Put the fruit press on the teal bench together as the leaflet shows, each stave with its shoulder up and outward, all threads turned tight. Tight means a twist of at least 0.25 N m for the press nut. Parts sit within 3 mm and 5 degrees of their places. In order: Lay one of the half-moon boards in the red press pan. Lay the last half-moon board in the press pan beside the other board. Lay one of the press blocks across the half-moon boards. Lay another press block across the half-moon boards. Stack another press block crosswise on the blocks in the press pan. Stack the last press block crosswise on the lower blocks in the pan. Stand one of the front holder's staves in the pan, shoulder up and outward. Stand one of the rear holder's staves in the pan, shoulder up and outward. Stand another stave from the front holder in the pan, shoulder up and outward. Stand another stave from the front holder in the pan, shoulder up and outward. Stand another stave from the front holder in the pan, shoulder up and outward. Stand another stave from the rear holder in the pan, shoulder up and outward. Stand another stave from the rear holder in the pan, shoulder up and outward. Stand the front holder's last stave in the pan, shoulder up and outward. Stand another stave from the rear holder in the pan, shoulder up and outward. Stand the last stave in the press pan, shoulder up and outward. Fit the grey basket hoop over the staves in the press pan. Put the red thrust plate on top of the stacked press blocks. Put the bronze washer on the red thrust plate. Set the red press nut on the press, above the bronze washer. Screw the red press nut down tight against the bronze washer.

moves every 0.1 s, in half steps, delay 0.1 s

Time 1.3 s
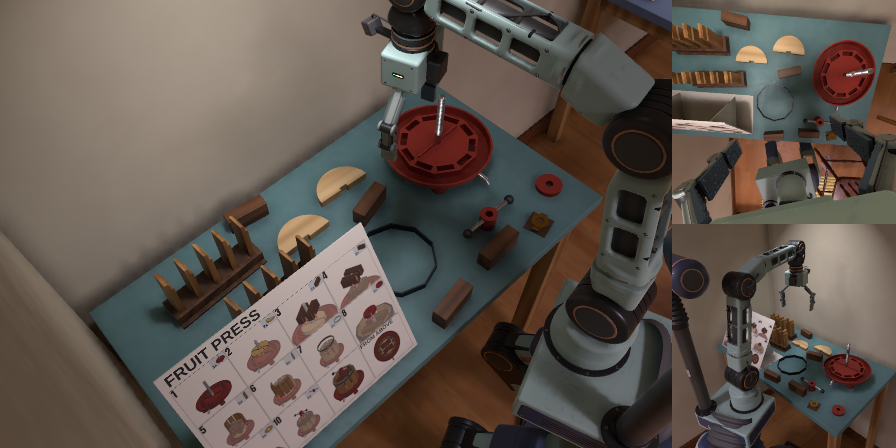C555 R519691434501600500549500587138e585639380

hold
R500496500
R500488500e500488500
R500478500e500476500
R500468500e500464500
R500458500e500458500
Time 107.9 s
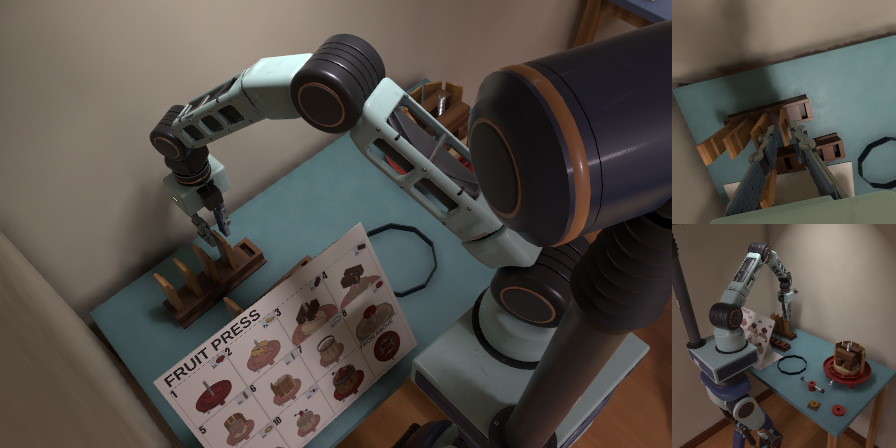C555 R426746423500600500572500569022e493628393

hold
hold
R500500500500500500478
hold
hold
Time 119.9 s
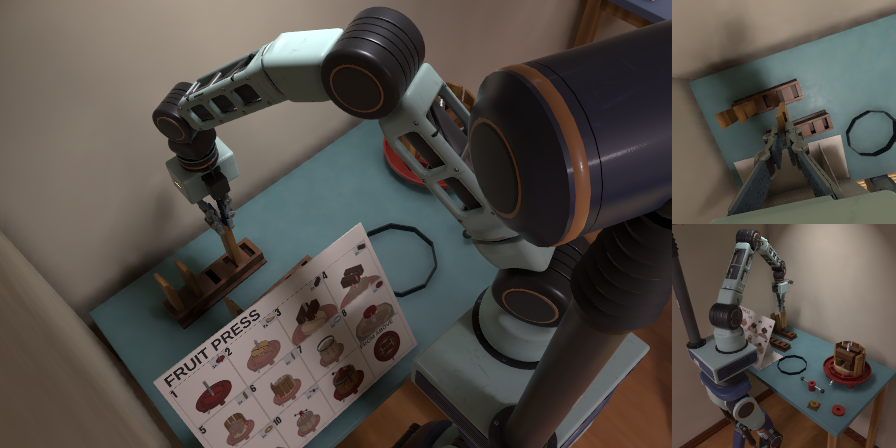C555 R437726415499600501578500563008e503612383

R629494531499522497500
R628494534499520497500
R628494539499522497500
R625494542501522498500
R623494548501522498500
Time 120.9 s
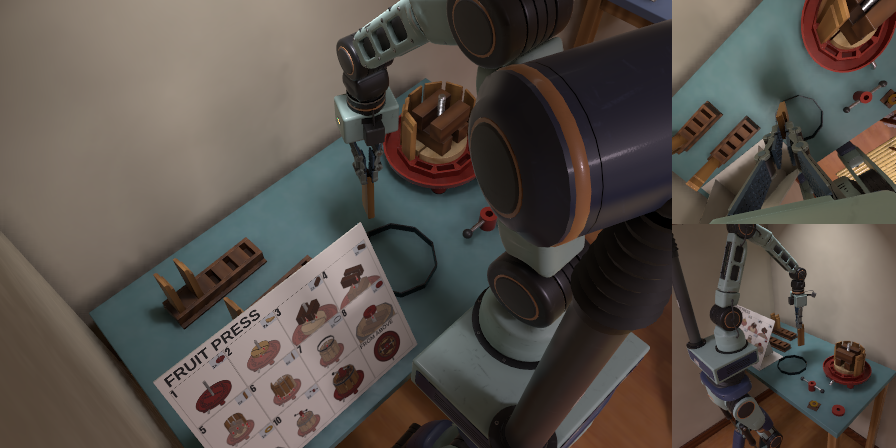C555 R504723439499600499596501526008e536595382

R608494574501522498500
R608496578501522498500
R606496580503522499500
R604496579503522499500
R605500581501522498500
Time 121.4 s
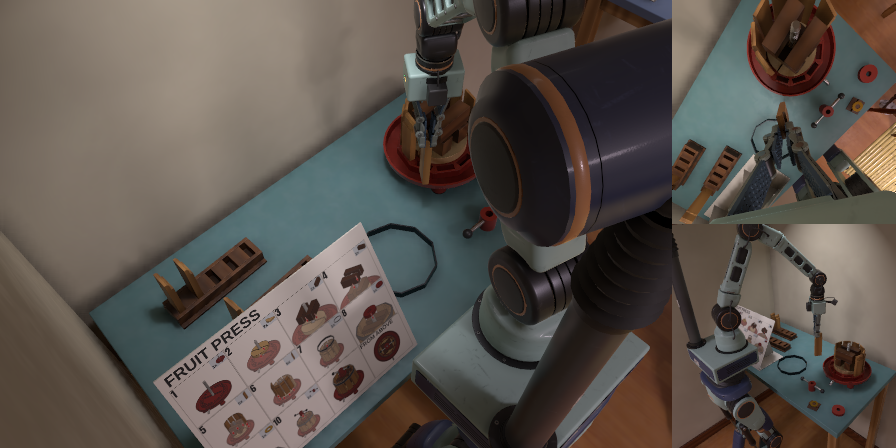C555 R533721459499600500600501506008e542597390

R600506584501520498500
R594514588503520499500
R589524591503520499500
R567534581503518499500
R542540568503514499500
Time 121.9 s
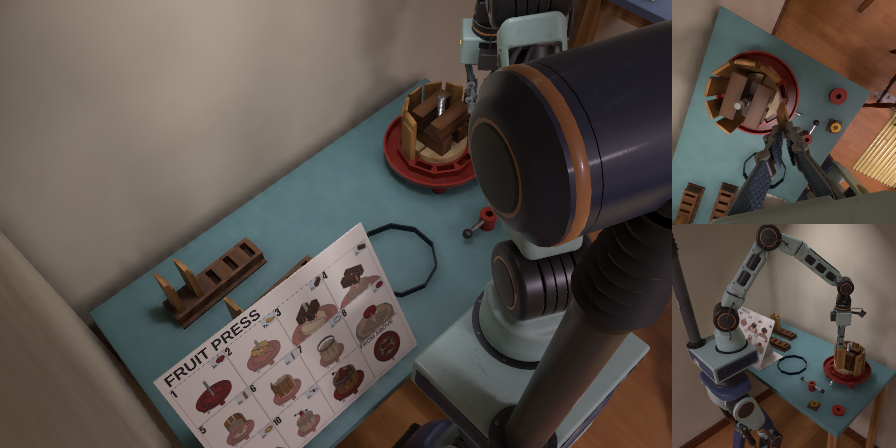C555 R558725482500600499599500487008e547606408

R508540543
R483534517503502499500
R480518503
R490504499
hold
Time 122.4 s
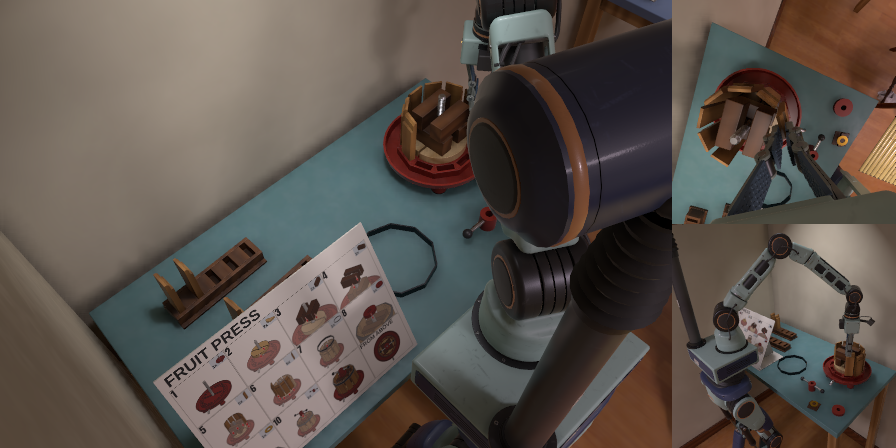C555 R559733490501600500598499483008e547615418

hold
R498506499
R497512501500502500500
R497518501
R500520500
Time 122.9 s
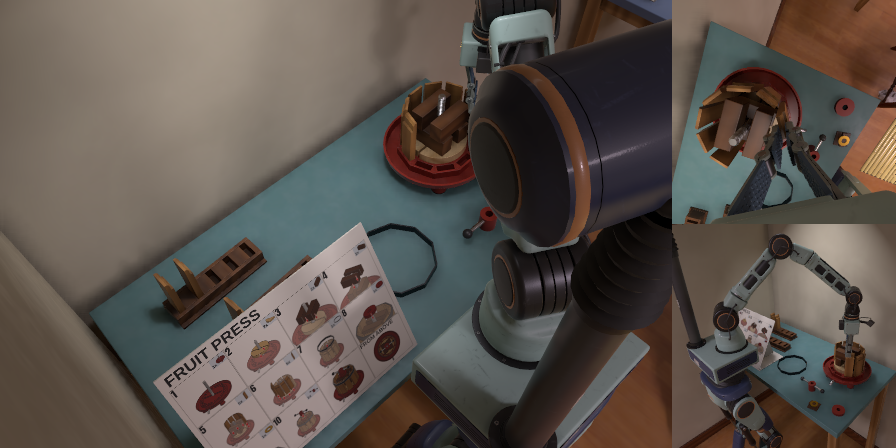C555 R559735490500600500598500482008e547615418

R501520498
R503520499501500503500
R502516501
R502510501
hold
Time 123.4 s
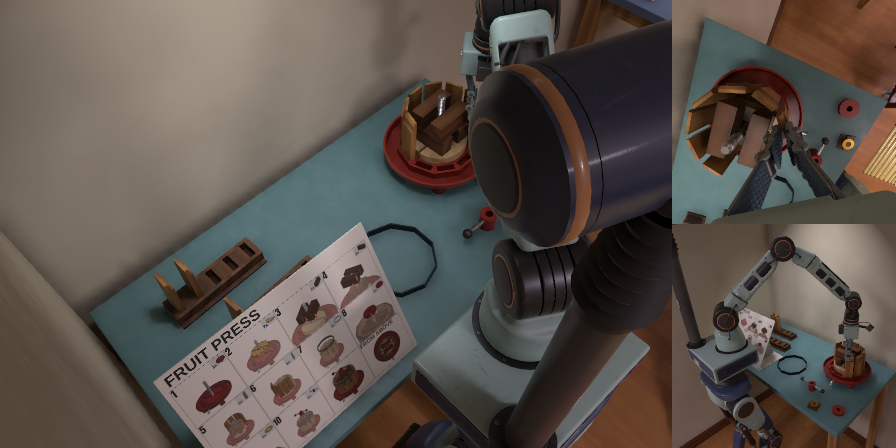C555 R559740490499600501598501482008e547617421

R498502499
hold
hold
R500502500500500500510
R500502500500500500505
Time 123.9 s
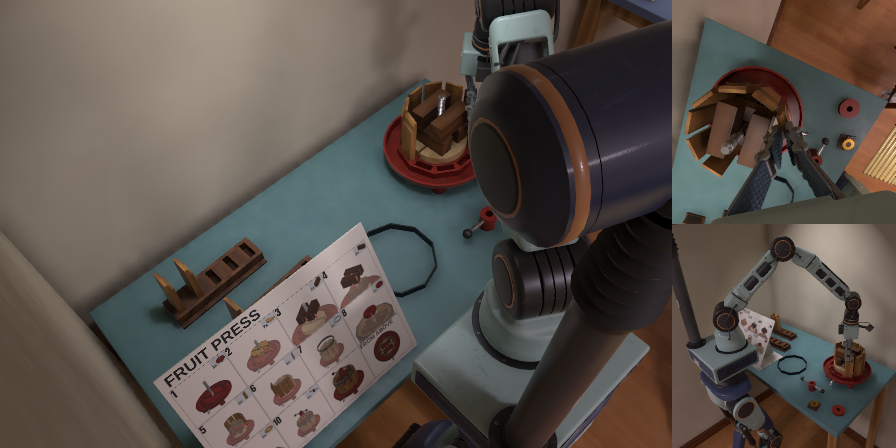C555 R559740490500600501598501482009e547617421

hold
hold
R498486499
R495460496500498500500
R477448481500494500500
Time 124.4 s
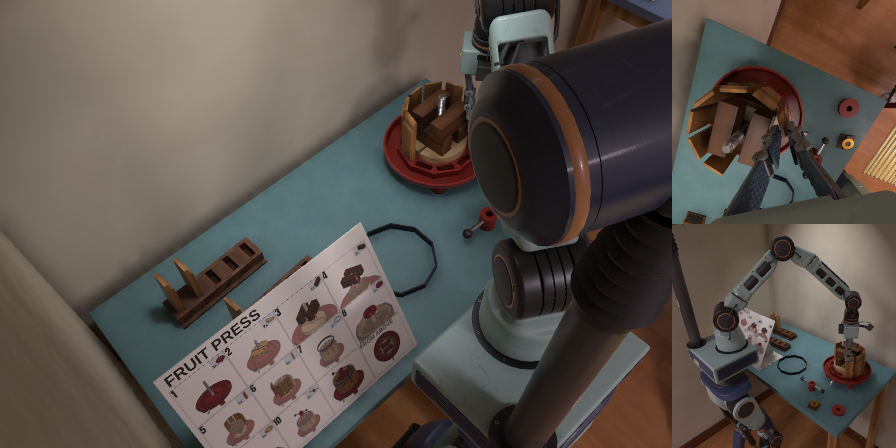C555 R559738490500600501598501482013e547617420

R444454453500488500500
R419474429498482499500
R406494418498478499500
R402506417498476499500
R399510414498476499500
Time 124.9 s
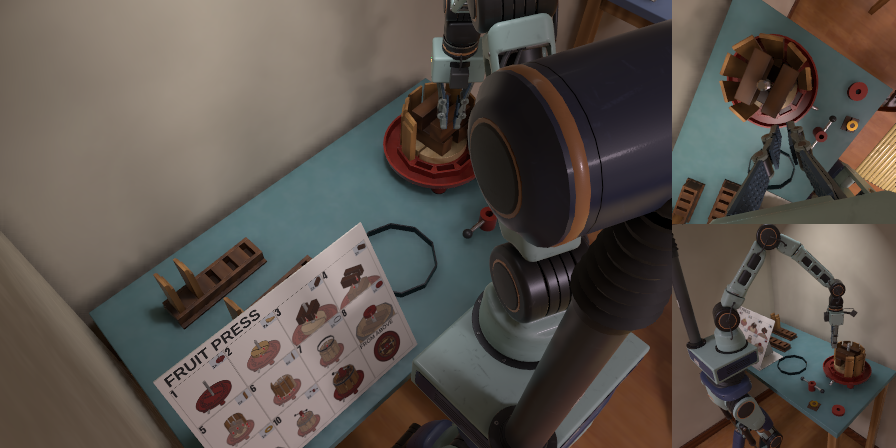C555 R541730474500600501600500497013e542606407

R401510414500478500500
R399510414499478502500
R401508414497478501500
R403508415498478499500
R401508414498476499500
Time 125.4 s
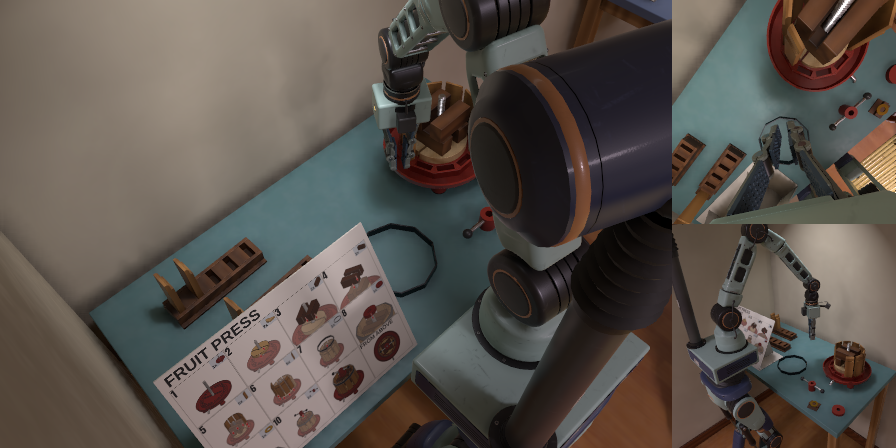C555 R514733451500600501598500518013e535600394

R399508414497476501500
R399510414499476502500
R401510414499478502500
R400508412497478501500
R401510414497478501500
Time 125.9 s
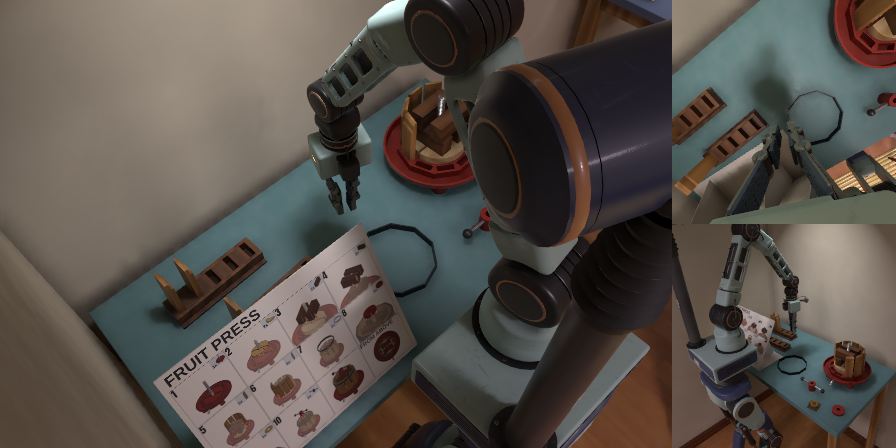C555 R487735427500600501592500539013e526599384

R401510414500476500500
R399510414500476500500
R400510412499476502500
R403508415497478501500
R403508415497478501500
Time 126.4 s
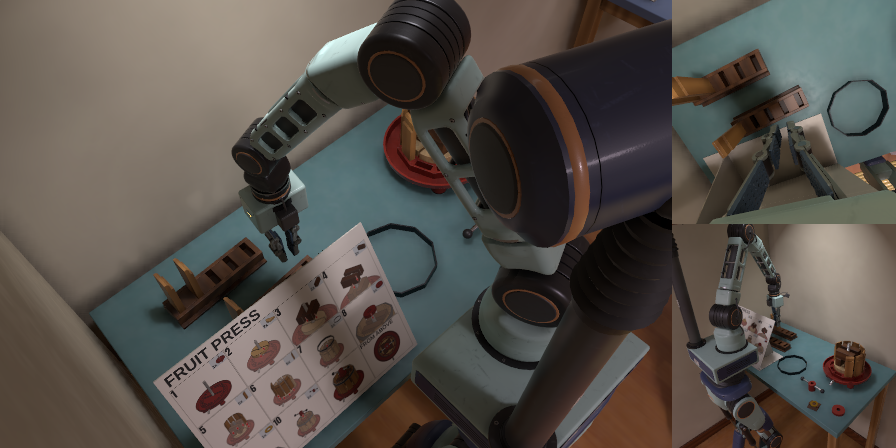C555 R460738404501600501581499558013e514603378

R401510414499478502500
R416510426499480502500
R438506446499486502500
R464502470499492502500
R486500486
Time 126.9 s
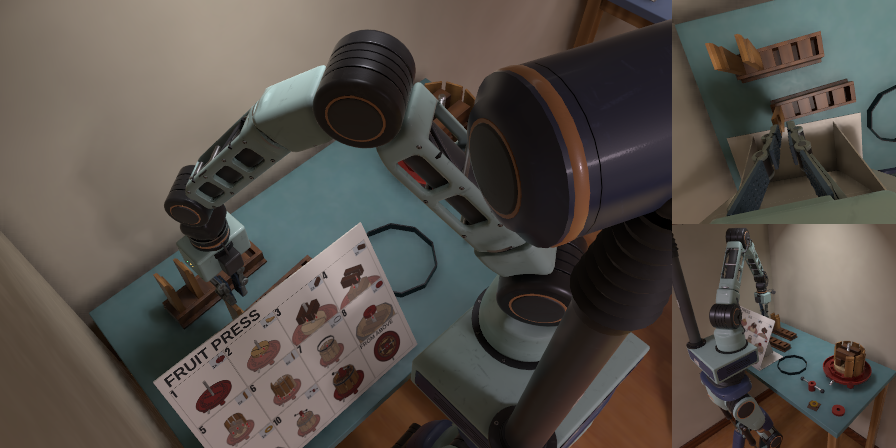C555 R438740386501600500570499571013e501610371

hold
hold
hold
hold
R500514500500500500509
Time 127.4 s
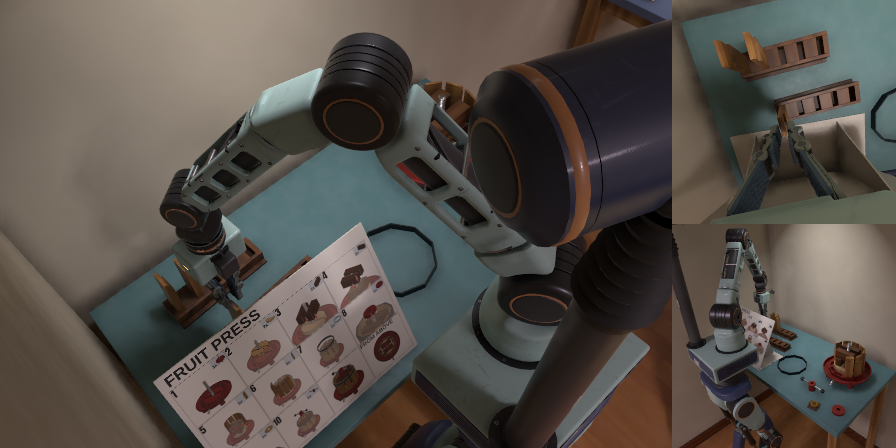C555 R438740385500600500570500572013e500611371

R498528499
R496532499500498500500
R496526499
R499516497
hold
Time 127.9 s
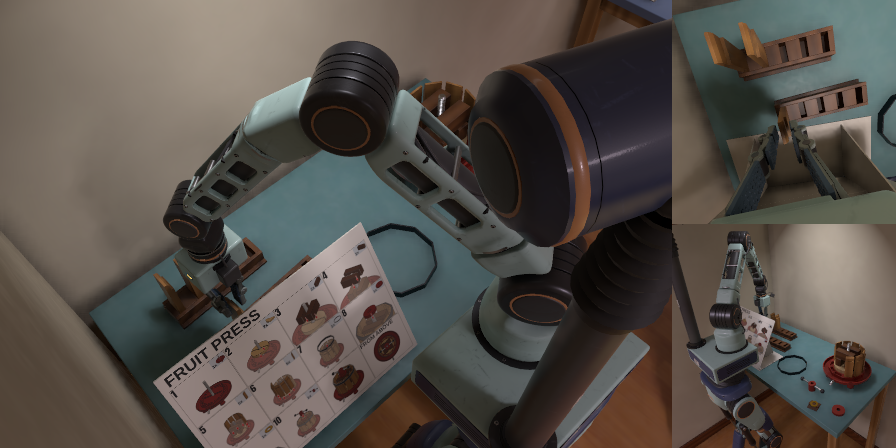C555 R437746384500600500569500572022e497614372

R500500500
hold
R499500502500500500478
hold
R500500500
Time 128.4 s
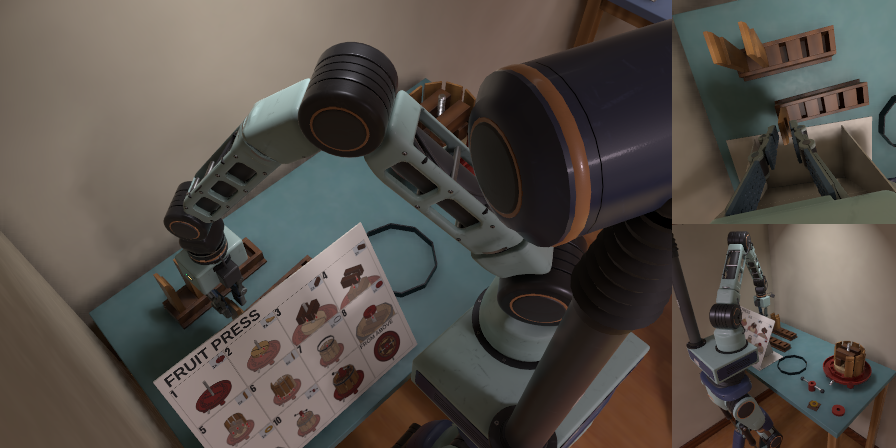C555 R437746385500600500569500572021e496614372

hold
hold
hold
R500496500
R500472500
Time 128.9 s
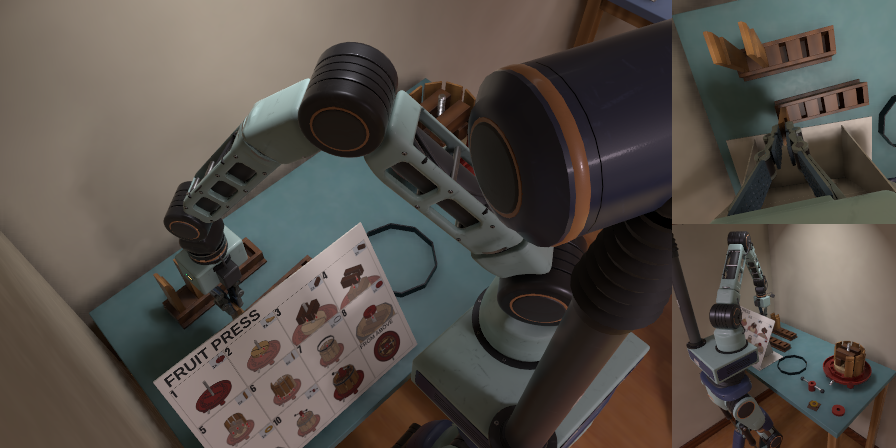C555 R437746384500600500569500572008e496614372

R502444501
R507418505500504500500
R518406515500508500500
R544418537500518500500
R573446558498526499500
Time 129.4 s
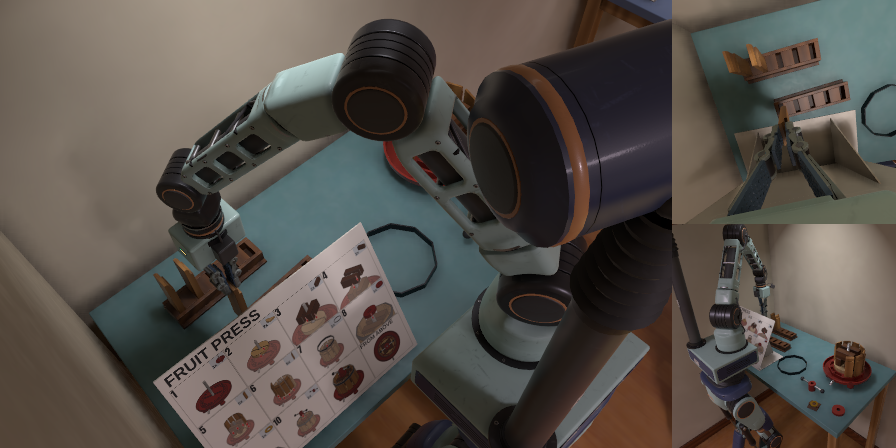C555 R440728387499600500572500569008e506606370

R591474572499534497500
R601494580499538497500
R606504584501540498500
R603504581501540498500
R606504584501542498500
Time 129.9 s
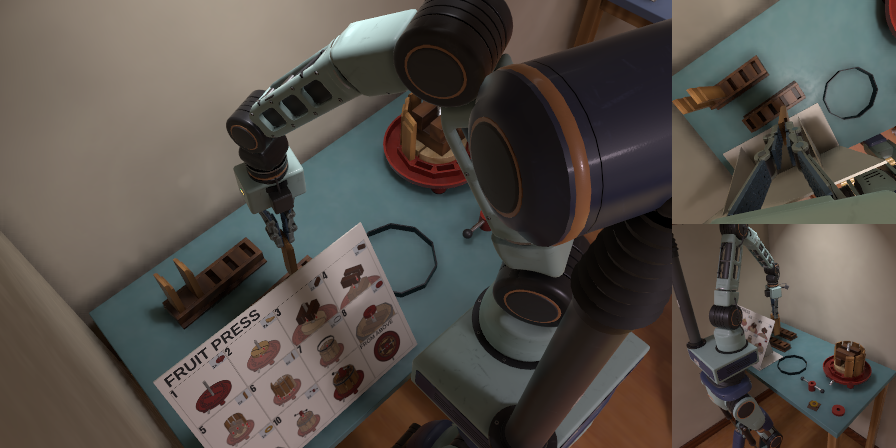C555 R466724407499600500591501541008e522598372

R605504581501540498500
R606504584501540498500
R606504584501540498500
R606504584501540498500
R605504581501540498500
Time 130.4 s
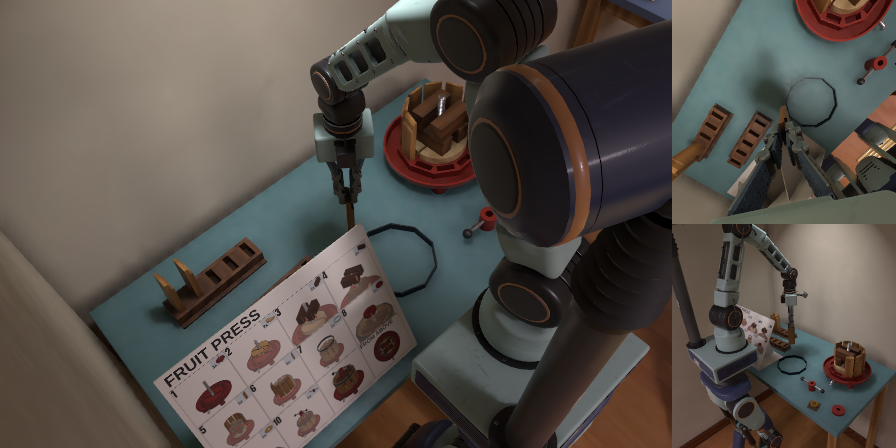C555 R494725429499600499600501505008e532595377

R609504583501540496500
R607504582503540499500
R605504581503540499500
R604504583501540498500
R606504584501540498500
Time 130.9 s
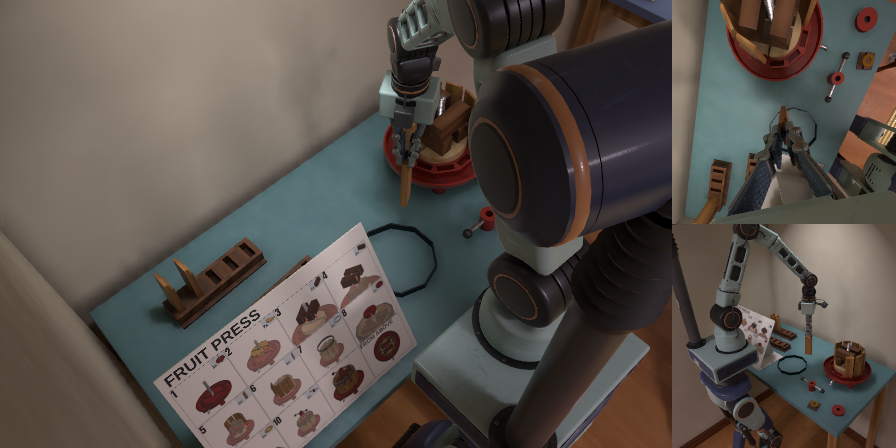C555 R522726451500600499594500467008e536597386

R603504581501540498500
R606504580503540499500
R602506578503538499500
R585514577503534499500
R562522571501528498500
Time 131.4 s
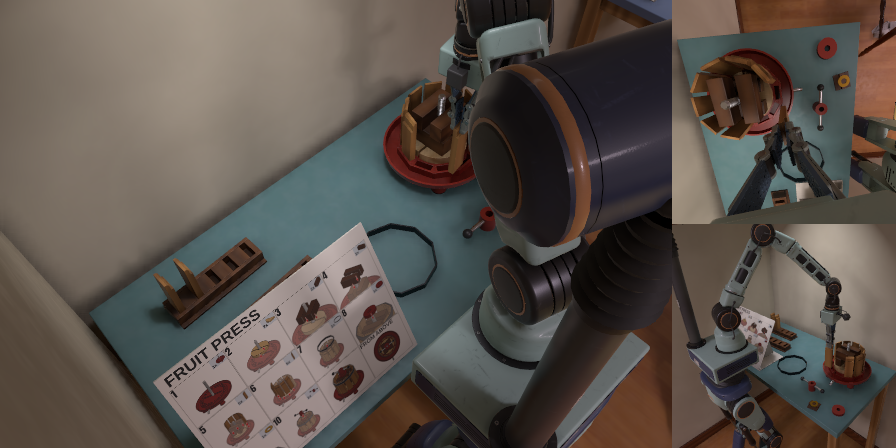C555 R550727473500600499576500435008e539604402

R524528551501516498500
R494530530503506499500
R485518512
R492506504
hold
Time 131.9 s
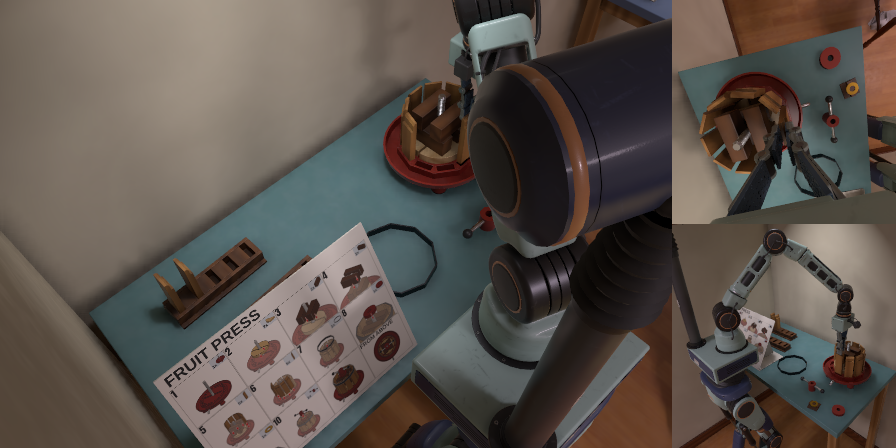C555 R554733483501600500569499428008e539612413

hold
R500504500
R501508498
R501516498
R500520500
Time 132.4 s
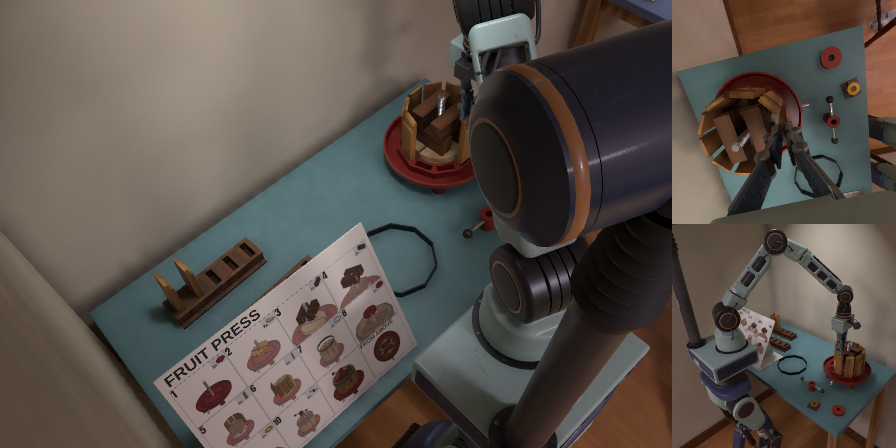C555 R554734482500600500569500428008e539612414

R502522501
R502520501
R500516500
R500510500
hold
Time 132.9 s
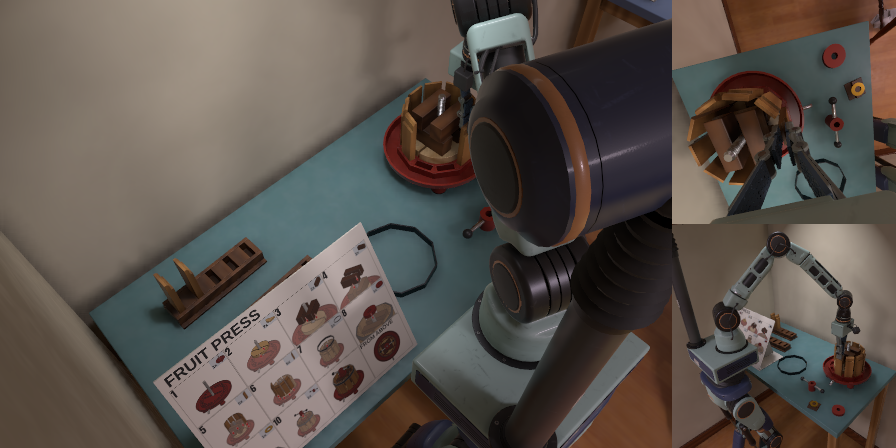C555 R554739482500600500569500428008e539615416

hold
R498504499500500500510
R498504499500500500505
hold
hold
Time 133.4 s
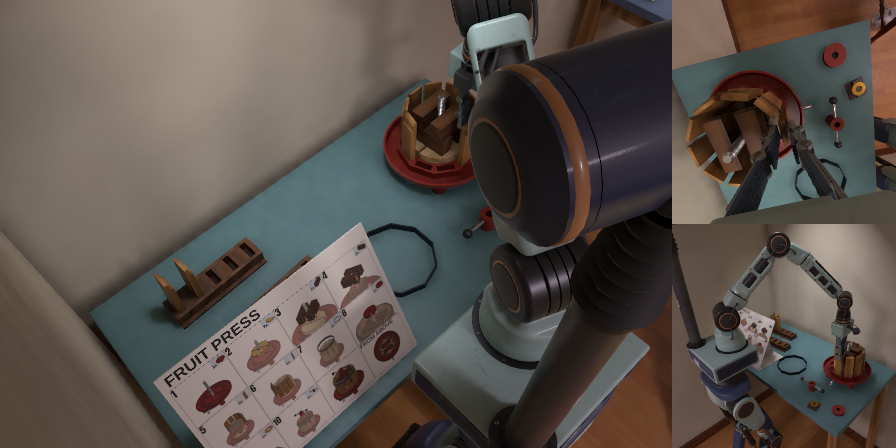C555 R554740482500600500569500428014e539615416

R498486499
R496464499500498500500
R476450489500492500500
R444452472500482500500
R413470457500474500500
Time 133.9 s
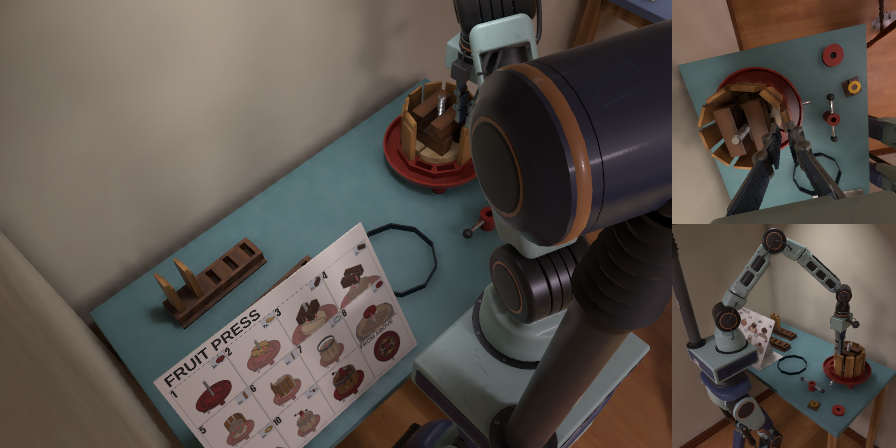C555 R552734481500600500571500430013e538612412

R396490446498468499500
R392506445498466499500
R390510444500466500500
R389508442500466500500
R391506443498466499500
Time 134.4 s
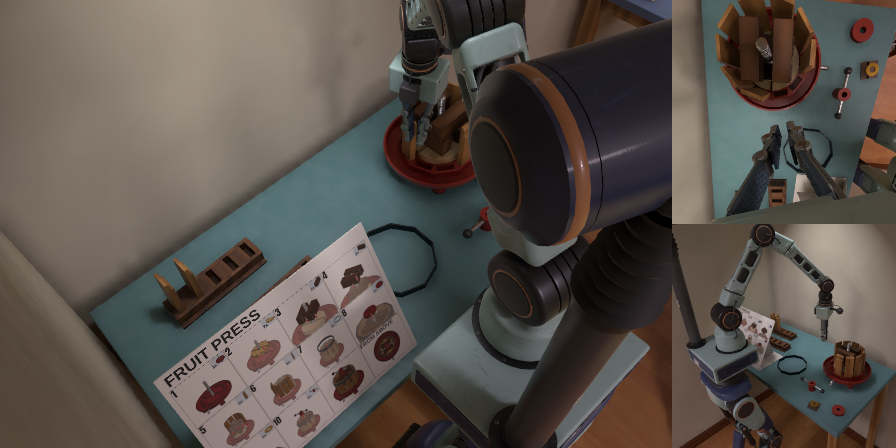C555 R522731466501600500590500456013e531605400

R388508444497466501500
R386508443499466502500
R389508442499466502500
R391508443499466502500
R390508444499466502500
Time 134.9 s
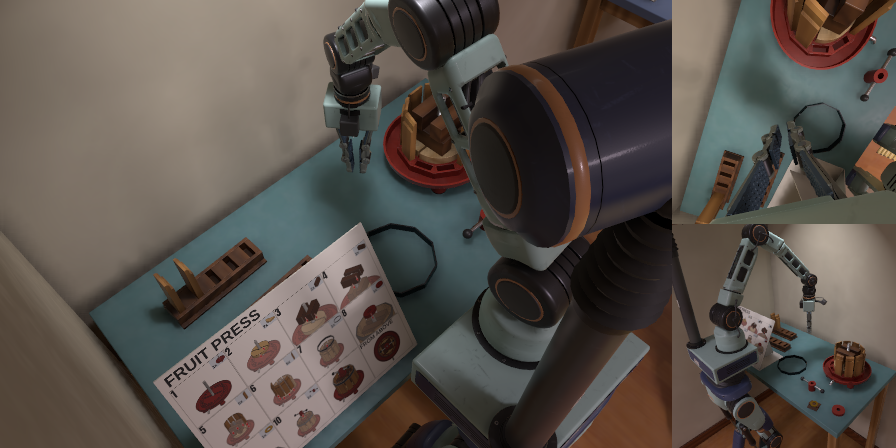C555 R493733451501600500599499486013e522605393

R386508443500466500500
R390508444500466500500
R387508441499466502500
R389510442499466502500
R389508442499466502500
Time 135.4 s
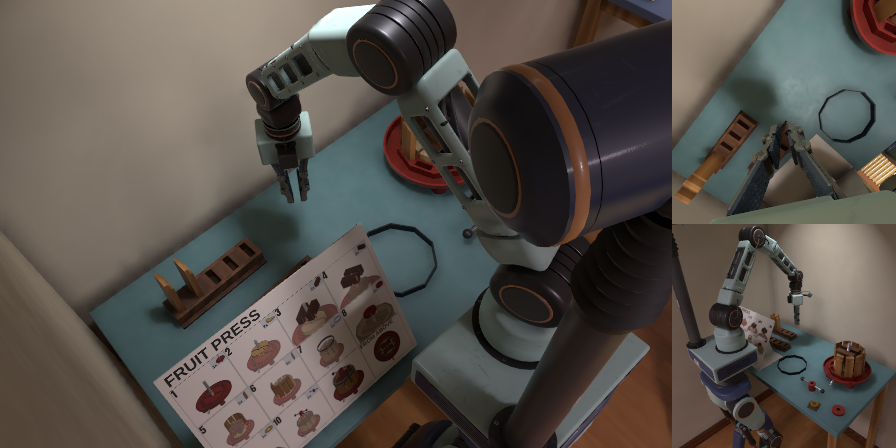C555 R466735437501600500599499515013e511609388

R388508444499466502500
R390508444499466502500
R389510442499466502500
R390510444500466500500
R392508445499466502500
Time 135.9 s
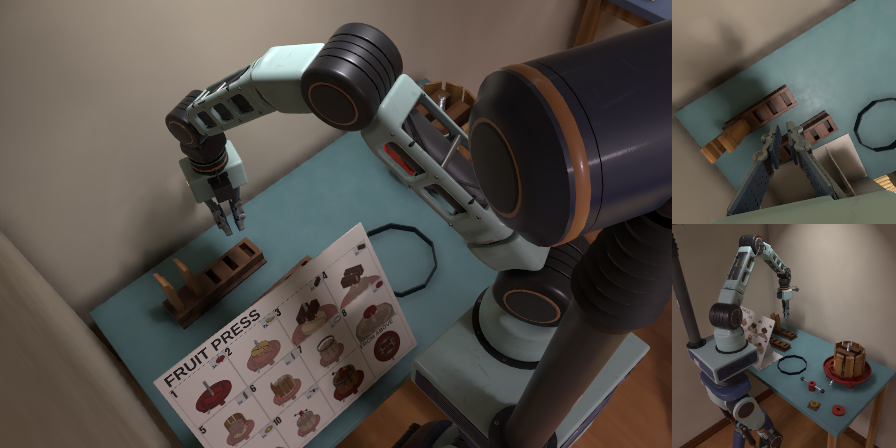C555 R432737420501600500587499549013e497618385

R396508446501468503500
R411506452501472503500
R434506464499480502500
R462504482499488502500
R485502495
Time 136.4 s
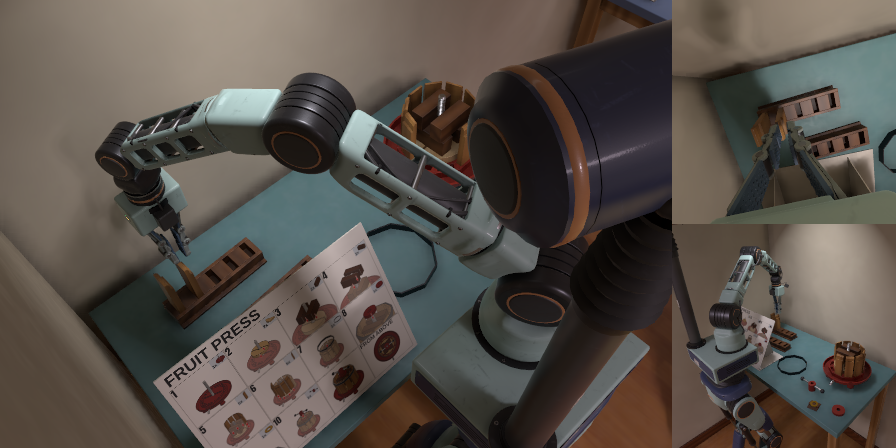C555 R409739408501600500573499569013e484632382

hold
R500498500
hold
hold
R500514500500500500509
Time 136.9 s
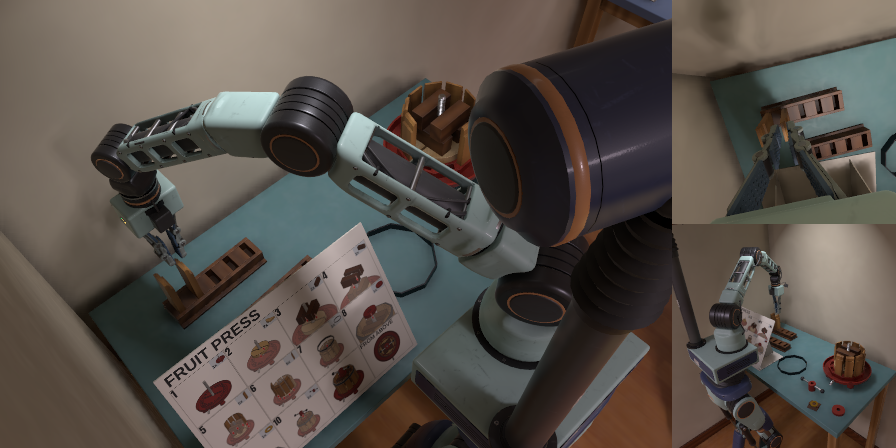C555 R408739408500600500572500570013e483633381

R499530502
R497538501
R497532501
R500516500
hold
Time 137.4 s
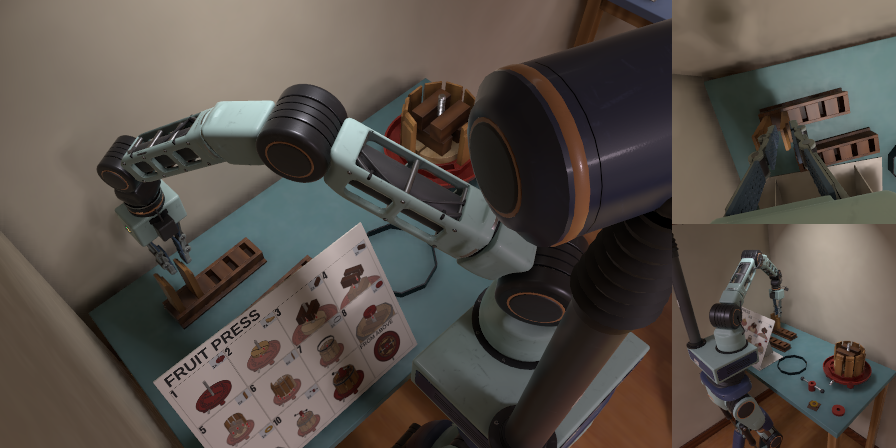C555 R408746408500600500572500570022e481637382

R500500500
hold
R500502500500500500478
R500500500
hold
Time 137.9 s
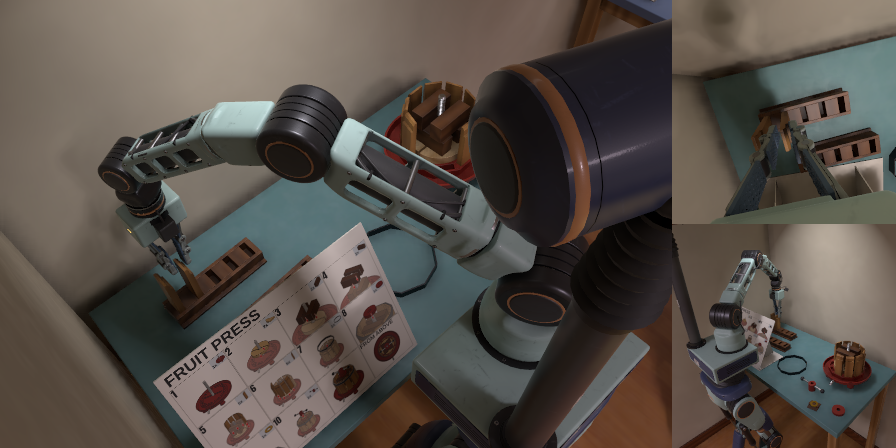C555 R408747408500600500572500570015e481637382

hold
hold
hold
R500496500
R500474500
